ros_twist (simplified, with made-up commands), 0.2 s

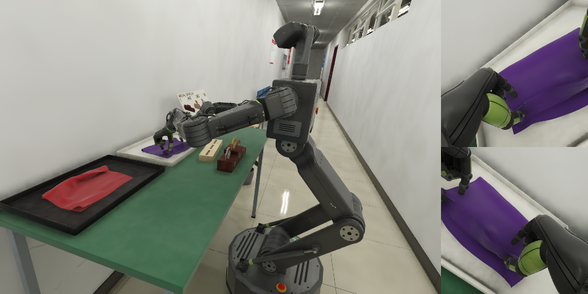R 583 15 818, 2 16 -99, 97 24 6, 14, tips 15 27 124, 15 67 125, 6 44 72, -10 40 66, -22 39 58. L 590 185 819, 4 -15 -99, -100 3 -4, 14, tips 15 -26 124, 15 -68 126, 6 -44 72, -10 -41 63, -22 -39 58. Base. Camera -123 1083 1235, 39 -86 -33, -90 -43 6

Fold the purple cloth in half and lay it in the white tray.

right_twist: {linear: {x: 0.011, y: 0.001, z: 0.057}, angular: {x: 0.00, y: 0.00, z: 0.00}}
right_gripper: {position: 0.014}
right_thumb: {thumb_x: 0.000, thumb_y: 0.000, thumb_z: 0.000}
right_index: {index_x: 0.000, index_y: 0.000, index_z: 0.000}
right_middle: {middle_x: 0.000, middle_y: 0.000, middle_z: 0.006}
right_ring: {ring_x: 0.000, ring_y: 0.000, ring_z: 0.000}
right_little: {little_x: 0.000, little_y: 0.000, little_z: 0.000}
left_twist: {linear: {x: 0.010, y: 0.000, z: 0.060}, angular: {x: 0.00, y: 0.00, z: 0.00}}
left_gripper: {position: 0.014}
left_thumb: {thumb_x: 0.000, thumb_y: 0.000, thumb_z: 0.000}
left_index: {index_x: 0.000, index_y: 0.000, index_z: 0.000}
left_middle: {middle_x: 0.000, middle_y: 0.001, middle_z: 0.008}
left_ring: {ring_x: 0.000, ring_y: 0.000, ring_z: 0.005}
left_little: {little_x: 0.001, little_y: -0.001, little_z: 0.005}
cmd_vel: {linear: {x: 0.000, y: 0.000}, angular: {z: 0.00}}
